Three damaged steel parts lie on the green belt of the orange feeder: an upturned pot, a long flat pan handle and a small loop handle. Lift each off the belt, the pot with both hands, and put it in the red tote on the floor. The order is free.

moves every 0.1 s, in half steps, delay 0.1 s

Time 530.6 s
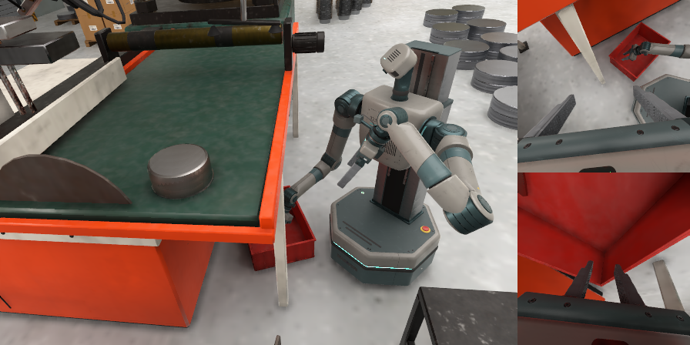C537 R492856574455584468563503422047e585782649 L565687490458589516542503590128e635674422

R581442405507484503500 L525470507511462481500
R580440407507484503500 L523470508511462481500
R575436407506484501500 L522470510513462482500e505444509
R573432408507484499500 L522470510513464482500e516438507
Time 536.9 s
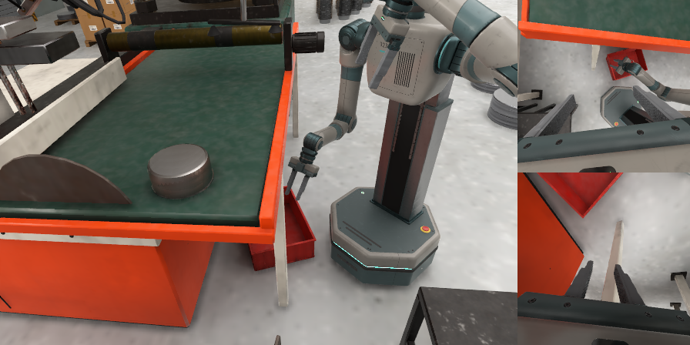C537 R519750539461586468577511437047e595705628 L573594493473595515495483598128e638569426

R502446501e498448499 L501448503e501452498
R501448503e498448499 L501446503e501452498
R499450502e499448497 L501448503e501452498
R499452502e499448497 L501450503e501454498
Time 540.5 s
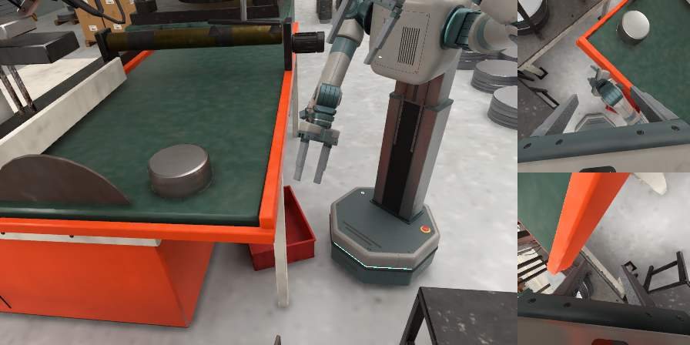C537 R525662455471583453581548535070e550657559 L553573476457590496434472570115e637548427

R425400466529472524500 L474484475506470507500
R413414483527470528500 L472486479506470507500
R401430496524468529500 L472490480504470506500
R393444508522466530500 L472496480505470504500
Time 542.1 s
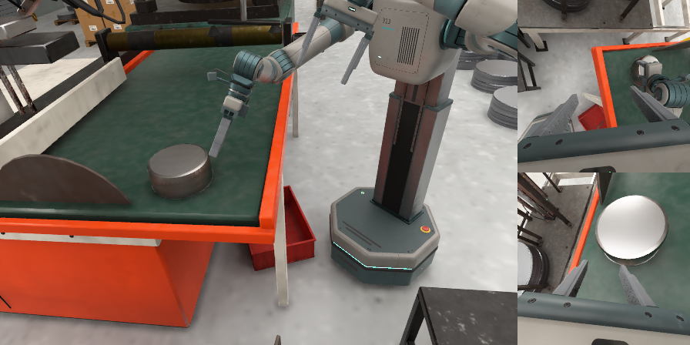C537 R454634462454583470496532595070e511607559 L534582463457589485410459517115e629551429

R403482530522462523500 L475536497509486504500
R403482530522464523500 L475536497509486504500
R403482529521464525500 L475538497509488504500
R409482527521464527500 L477536498509488504500
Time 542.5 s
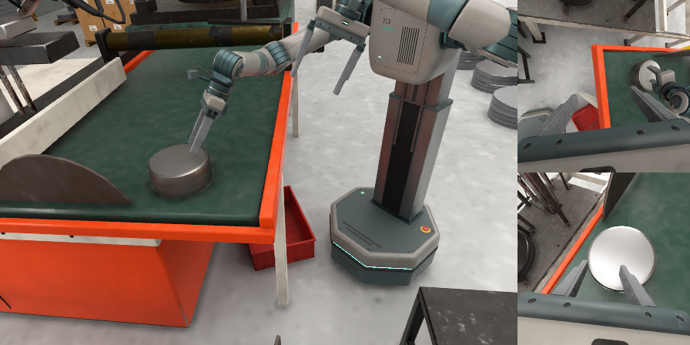C537 R437632466449581471472517594070e508599561 L530589462456589486410457507115e627556428

R419484524519468526500 L481532498509490504500
R434484520514472522500 L485526500507492503500
R458490514509482515500 L491516500
hold
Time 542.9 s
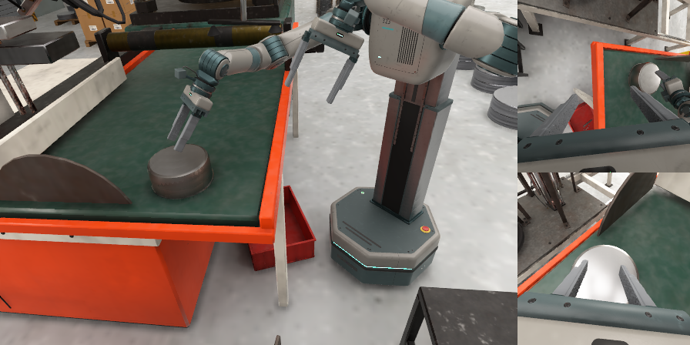C537 R423630470444577469453501588070e506594562 L526595462455589488411455499115e625561428

hold
R501496503
hold
hold
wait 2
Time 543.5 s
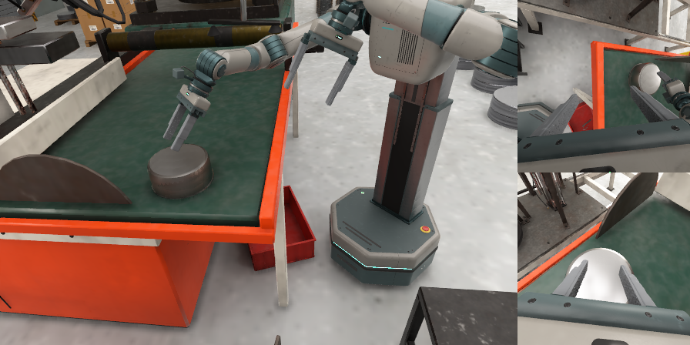C537 R422630470443576468452500587070e506594562 L526595462455589488411455499115e625561428

hold
R506496505
hold
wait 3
R503524503
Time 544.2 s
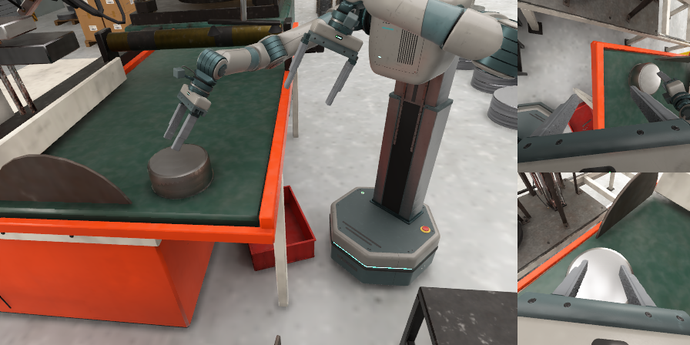C537 R423629470443576468452500587070e506594563 L526595462455589488411455499115e625561428

R503548503
R503566503501502498500
R503564503
R503552503
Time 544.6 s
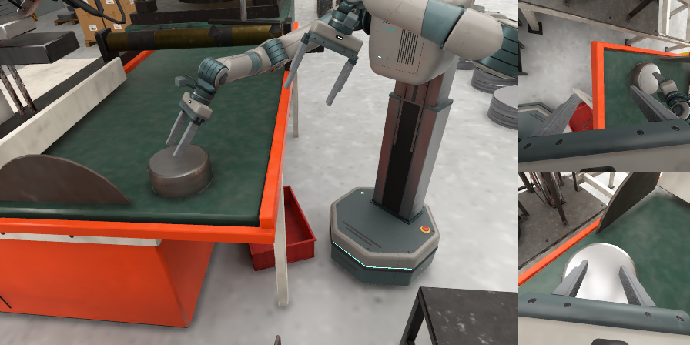C537 R422637470444576469452500588070e506597563 L526595462455589488411455499115e625561428

R505540504
R505524504
hold
hold
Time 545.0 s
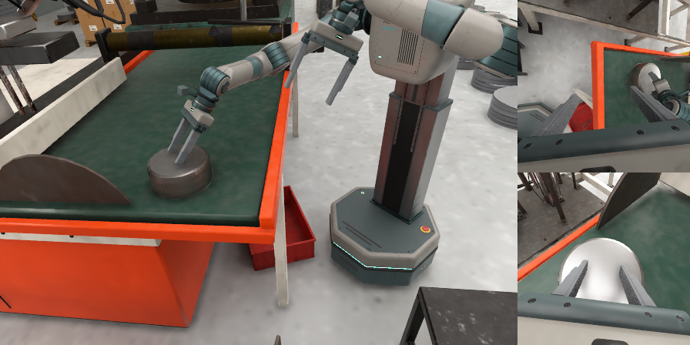C537 R423642470443576469452500588070e507600563 L526595462455588488411454499115e625561428

hold
R527514508502500495500 L481516498504490502500
R553514513503502493500 L461532493505480502500
R584514518505504489500 L441550491509468504500
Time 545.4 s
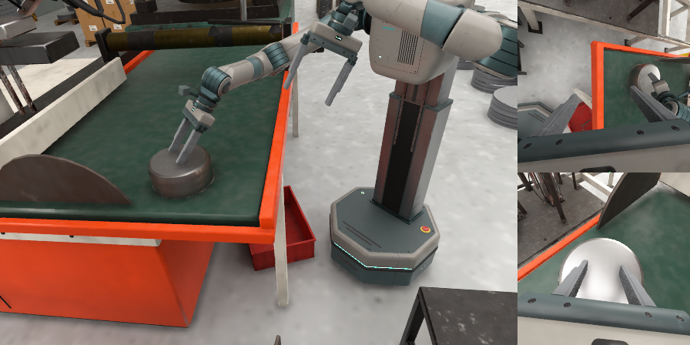C537 R424642470443576469452500588070e507601563 L525596461455588488411454496115e625561428

R603516520506506487500 L430560490511462505500
R615516522507506485500 L422568489513460506500
R625516520507506484500 L420570488515460507500
R630516518508506482500 L421572486517460506500e439544532
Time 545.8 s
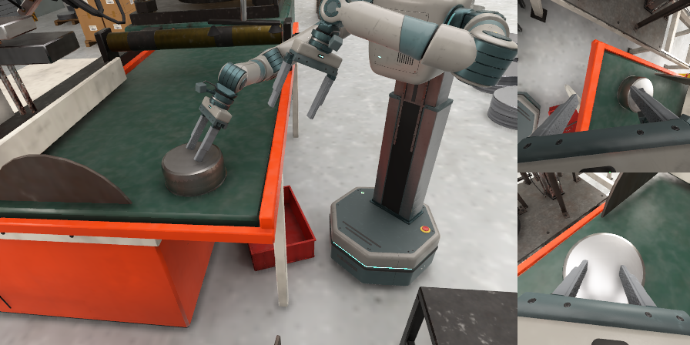C537 R442642473446580473455500590070e505609570 L511608459456588484416453472115e614569432

R629516515508506482500 L423570487517460506500e443542533
R619516513507506484500 L431562488517466506500
R600512512507506485507 L443554490516472503500
R561494515505512485500 L455544493518480499500
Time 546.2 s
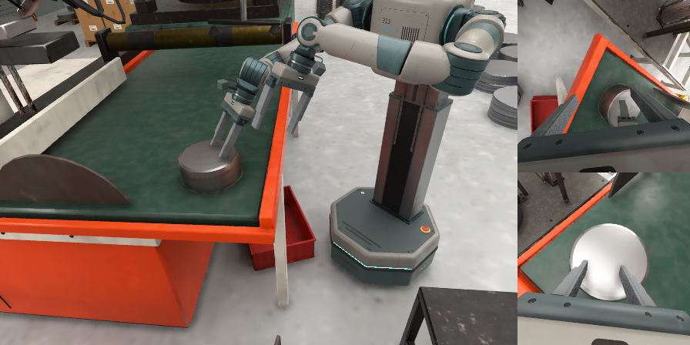C537 R458642475450584477458500591070e505612571 L500618457457589484424455452115e607573436

R527474517504518482514 L466538498520486494500
R498462523503528479500 L473534501521492492500
R482456529502536477507 L479526503519494491500
R479466532501540474500 L484522506517494492500
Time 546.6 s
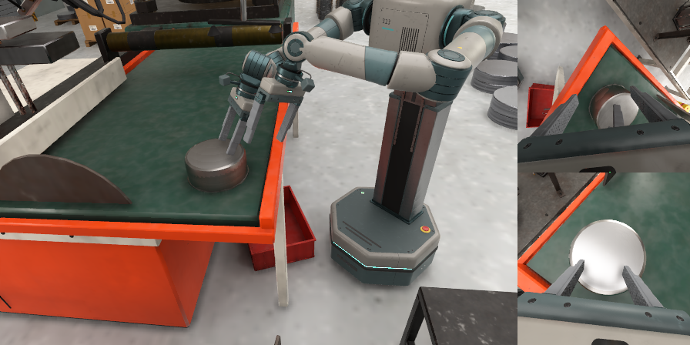C537 R462639478456589484469502595092e506610568 L494625456461592492427464442115e602578440

R479474532499542473508 L487520505514494493500
R476482533496542474500 L489518504511496494500
R477488531496542476507 L488516501511496494500
R475492530494542475500 L490514502511496496500
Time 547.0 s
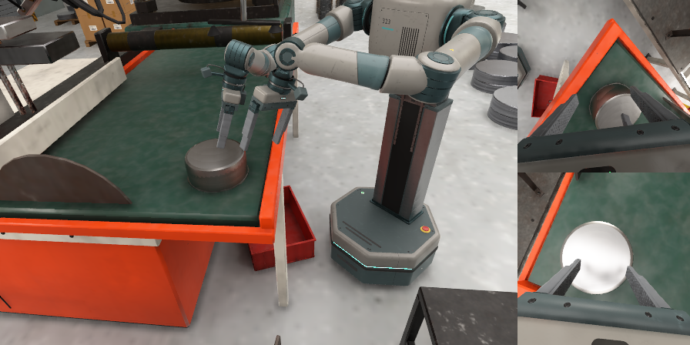C537 R458635484469595493496506600107e507601563 L491629457466594499428473436115e597580444

R476494529493542477508 L490514502511496496500
R476496529491542476500 L489514504511496496500
R476496529488540477500 L490514502511496496500
R476498529488540477500 L490514502511496496500
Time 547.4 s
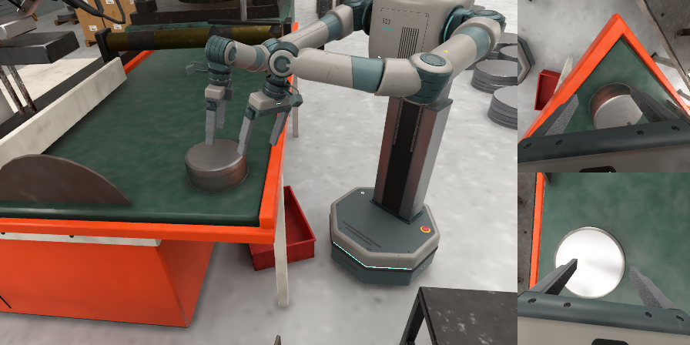C537 R454635487480598495518509598115e507597562 L489631457468595504428479434115e595581446

R476498529486540478500 L492514503511496496500
R477500527485542480500 L492514503511496496500
R475504526482542481500 L491514500511496496500
R473504525482542481500 L490512502511496496500
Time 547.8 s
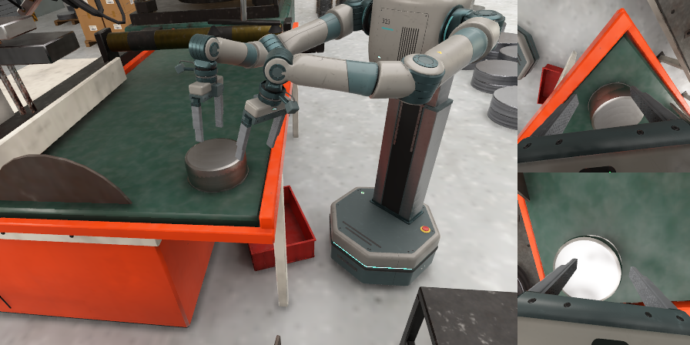C537 R449635492491599490542513590115e506594563 L487634457471595509429485431115e592582449

R473504525481540483500 L489512504511496496500
R477504522482536485500 L492512503511496496500
R481504518483530488500 L494510504510496498500
R488502512
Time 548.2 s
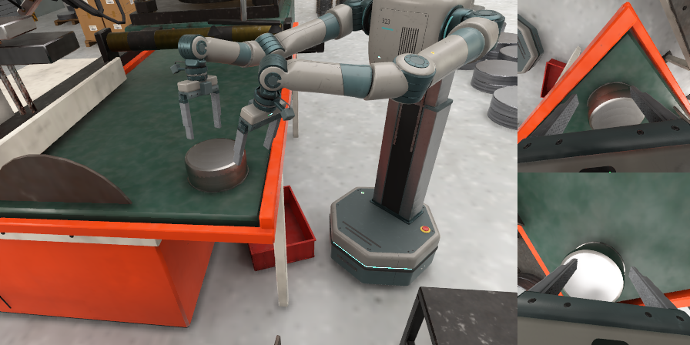C537 R444636495498598481563516576115e503594566 L485636457473595515431491428115e589583453

R497500507495510498500 L500502500
R504498502
hold
hold
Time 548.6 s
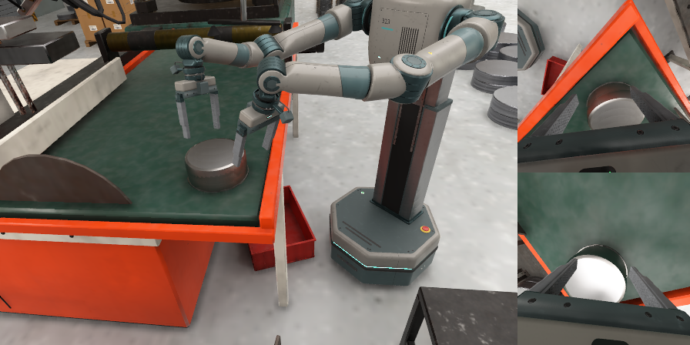C537 R443637496499597478568517571115e502595569 L484637457473595516431493428115e587584454

hold
hold
L505498502
hold
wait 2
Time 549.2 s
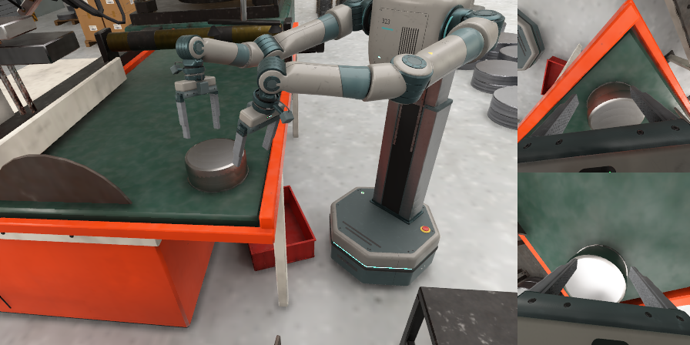C537 R443637496499597478568517572115e502595569 L484637457473595516431493428115e588584454

R498498505500506500500 L489498495499506508500
R490500508498510499500 L473500492496512518500
R482506511498516499500 L456508486497518527500
R478516514499520502500 L445518486496522533500
R479542512499520502500 L442542487498522534500
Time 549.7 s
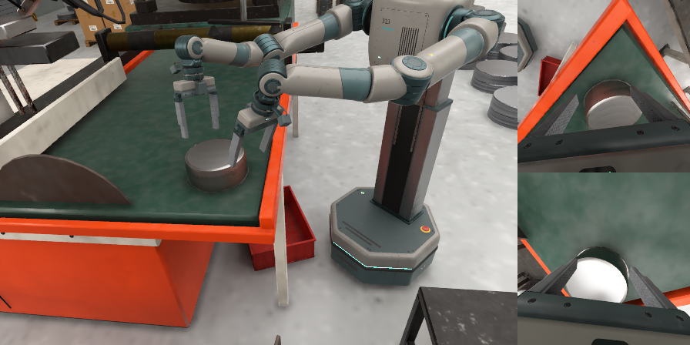C537 R440637497498597477572517567115e502595569 L479638455465592517427485433115e588587454

R482566510499518502500 L446566493498522532500
R492580503499514502500 L461582500499516522500
R501578498 L476578504
R505554498 L491554505499502506500
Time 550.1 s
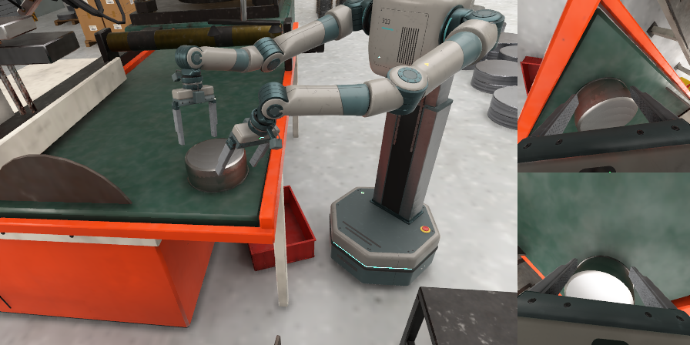C537 R437648498495597477578518560115e503601570 L470649454453586521423472442115e586595457

hold
R506506501
hold
hold
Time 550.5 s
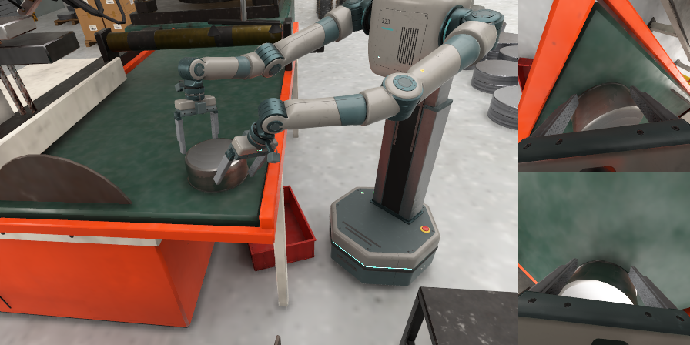C537 R437653498494597477579518559115e503603570 L469654454452585521424471442115e586597457

hold
R516498494499498497500 L502498514502498496500
R527498488500496496500 L505498527501496492500
R538498489499494493500 L516496532504494486500
